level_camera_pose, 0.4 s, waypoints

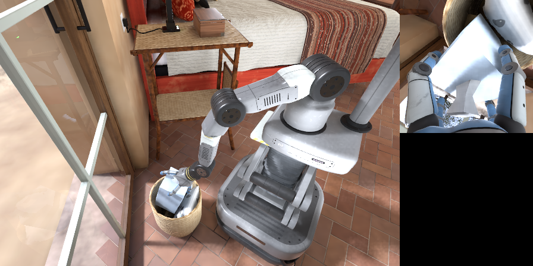R -113 807 536, -57 79 21, -33 1 -94, 108, tips 0 -63 124, 76 0 121, 0 59 124, -76 0 121. Camera 1171, 0 68 73, 100 0 0
R472702384443579521467501406108t500500500i500500500m500500500r500500500

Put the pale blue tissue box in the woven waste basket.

R471705384444581519468500405094t500514502m500480501
